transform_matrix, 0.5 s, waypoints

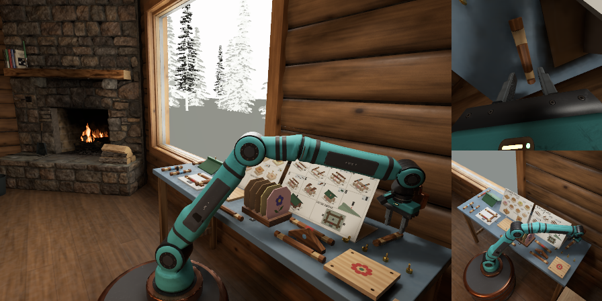R 631 -676 67, 17 8 -98, 24 96 12, 44. Base. Camera -448 -938 540, 63 74 -21, 76 -64 3
matrix: -0.956 0.240 0.169 0.631 0.256 0.963 0.083 -0.676 -0.143 0.122 -0.982 0.067; gripper: 0.044
base: 0.000 0.000 0.000

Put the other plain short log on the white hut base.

matrix: -0.956 0.240 0.169 0.640 0.256 0.963 0.082 -0.670 -0.143 0.122 -0.982 0.018
